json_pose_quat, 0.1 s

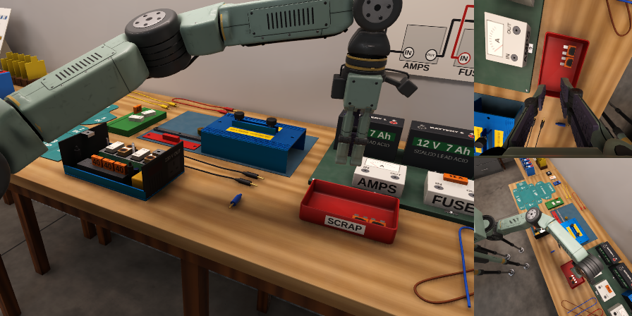R 630 -470 930, 0 0 -100, -97 -22 0, 26. Base. Camera 9 -541 1209, 80 39 -45, 45 -89 3
{"arm": {"position": [0.630, -0.470, 0.930], "rotation": [0.000, -0.782, 0.623, -0.003], "gripper": 0.026}, "base": [0.000, 0.000, 0.000]}

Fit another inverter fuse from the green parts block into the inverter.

{"arm": {"position": [0.647, -0.410, 0.932], "rotation": [0.000, -0.817, 0.577, 0.001]}}
